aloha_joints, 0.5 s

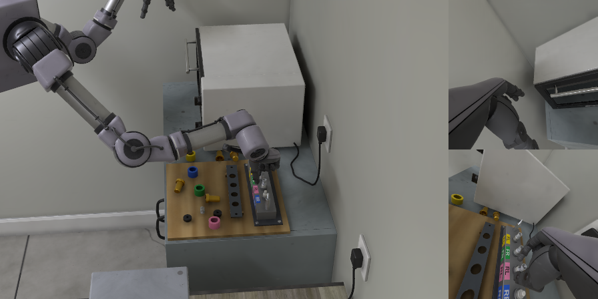R joints 22 41 70 64 -72 -47, 534 -524 90, -1 0 -100, 85 53 -1, 9, tips 15 29 124, 22 64 126, 5 43 74, -11 40 66, -27 38 59. L joints 44 -13 97 -14 -103 -2, 617 192 328, 0 0 -100, -100 0 0, 96, tips 15 12 123, 26 -105 124, 5 -106 125, -16 -106 122, -40 -102 103. Torso joints 697. Base. Camera -442 -1766 1354, 45 66 -59, 82 -57 0
[0.761, -0.234, 1.688, -0.238, -1.800, -0.027, 1.00, 0.015, 0.012, 0.123, 0.026, -0.105, 0.124, 0.005, -0.106, 0.125, -0.016, -0.106, 0.122, -0.040, -0.102, 0.103, 0.390, 0.717, 1.227, 1.120, -1.250, -0.827, 0.10, 0.015, 0.029, 0.124, 0.022, 0.064, 0.126, 0.005, 0.043, 0.074, -0.011, 0.040, 0.066, -0.027, 0.038, 0.059, 0.697, 0.000, 0.000, 0.000]

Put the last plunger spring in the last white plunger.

[0.761, -0.235, 1.688, -0.240, -1.799, -0.028, 1.00, 0.015, 0.012, 0.123, 0.026, -0.105, 0.124, 0.005, -0.106, 0.125, -0.016, -0.106, 0.122, -0.040, -0.102, 0.103, 0.020, 0.918, 1.523, 1.451, -1.186, -1.001, 0.10, 0.015, 0.029, 0.124, 0.022, 0.064, 0.126, 0.005, 0.043, 0.074, -0.012, 0.040, 0.065, -0.027, 0.038, 0.060, 0.697, 0.000, 0.000, 0.000]
